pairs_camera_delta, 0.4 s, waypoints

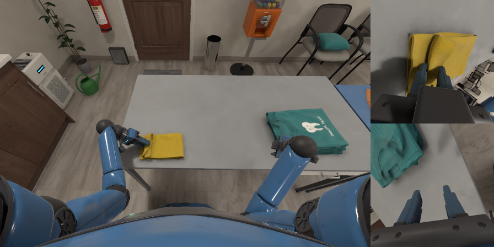R 430 120 709, 20 20 96, -31 94 -13, 44. L -219 111 827, 67 42 61, 74 -39 -55, 24. Base. Head 0 56. Camera 1565, 0 -56 -83

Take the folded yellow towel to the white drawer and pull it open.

R: position x=+0 y=+0 z=+0 | L: position x=-3 y=+0 z=+0 rotation rx=+0.0 ry=-1.3 rz=+0.9 | base forward=+0 left=+0 turn_left=+0.0 | head pan=-0.1 tilt=+0.1
